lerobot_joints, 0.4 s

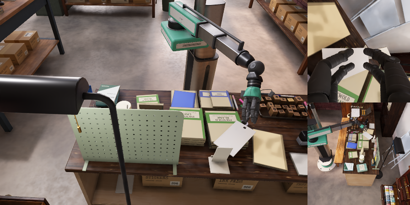R joints -100 150 172 -37 -51 76, 0 962 144, 35 70 -62, 64 31 71, 20, tips 18 -18 147, 18 18 147, -18 18 147, -18 -18 147. Torso joints 762. Camera 580 1567 888, -16 -73 -67, -98 22 0
{"j1.pos": -99.9, "j2.pos": 150.4, "j3.pos": 171.7, "j4.pos": -37.0, "j5.pos": -51.1, "j6.pos": 75.7, "grip.pos": 16, "thumb_x.pos": 18.4, "thumb_y.pos": -17.9, "thumb_z.pos": 146.9, "index_x.pos": 18.4, "index_y.pos": 17.9, "index_z.pos": 146.7, "middle_x.pos": -18.4, "middle_y.pos": 17.6, "middle_z.pos": 147.0, "ring_x.pos": -18.4, "ring_y.pos": -17.7, "ring_z.pos": 146.5, "t1.pos": 762.0}

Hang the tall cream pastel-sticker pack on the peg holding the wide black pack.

{"j1.pos": -99.8, "j2.pos": 142.8, "j3.pos": 163.8, "j4.pos": -30.4, "j5.pos": -47.4, "j6.pos": 57.9, "grip.pos": 16, "thumb_x.pos": 18.4, "thumb_y.pos": -18.0, "thumb_z.pos": 146.9, "index_x.pos": 18.4, "index_y.pos": 18.0, "index_z.pos": 146.7, "middle_x.pos": -18.4, "middle_y.pos": 17.7, "middle_z.pos": 147.0, "ring_x.pos": -18.4, "ring_y.pos": -17.8, "ring_z.pos": 146.5, "t1.pos": 762.0}
